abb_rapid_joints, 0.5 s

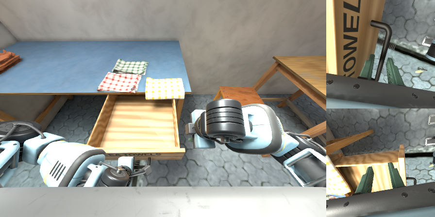R joints 81 30 -57 138 -127 115 172, 392 -109 859, 30 9 -95, -95 0 -30, 34. L joints 95 35 -114 143 26 -95 24, 301 133 714, 38 0 -92, -92 0 -38, 28. Torso joints 357. Base. Head 0 52. Camera 207 0 1251, 62 0 -78, 0 -100 0
T_ROB_R: MoveAbsJ [80.6,30.2,-57.0,137.8,-127.2,114.7,172.4], vmax, fine, tool0;
T_ROB_R: g_MoveTo 33.5;
T_ROB_L: MoveAbsJ [94.7,35.0,-114.2,142.6,25.7,-94.7,24.1], vmax, fine, tool0;
T_ROB_L: g_MoveTo 27.7;
Set_torso [357.1];
Set_base [0.0,0.0,0.0];
Set_head [-0.1,51.7];

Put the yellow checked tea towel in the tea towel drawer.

T_ROB_R: MoveAbsJ [80.8,30.5,-57.3,137.4,-128.4,113.9,171.6], vmax, fine, tool0;
T_ROB_R: g_MoveTo 36.6;
T_ROB_L: MoveAbsJ [104.1,37.9,-100.0,141.6,62.1,-89.1,15.3], vmax, fine, tool0;
Set_head [-0.2,51.6];
